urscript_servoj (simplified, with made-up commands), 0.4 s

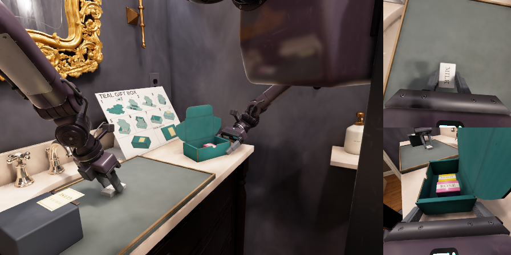R joints 62 27 -110 39 -20 64 -145, 560 -125 15, -7 87 -49, 100 8 0, 106. L joints 70 82 -110 103 -32 5 -129, 408 345 31, 24 -35 -91, -83 -56 0, 39. Torso joints 912. Base. Camera -221 409 344, 86 -44 -24, -46 -89 -3
right: servoj([1.0884, 0.4666, -1.9209, 0.6820, -0.3431, 1.1119, -2.5312])
right: rq_move(10)
left: servoj([1.2234, 1.4251, -1.9207, 1.7933, -0.5532, 0.0833, -2.2549])
left: rq_move(164)
set_torso([0.912])
set_base([0.000, 0.000, 0.0000])

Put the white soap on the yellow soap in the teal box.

right: servoj([1.0883, 0.4681, -1.9201, 0.6843, -0.3428, 1.1101, -2.5318])
right: rq_move(16)
left: servoj([1.2767, 1.4894, -1.8673, 1.8770, -0.6575, 0.0720, -2.2233])
left: rq_move(171)
set_base([0.000, 0.000, -0.0004])
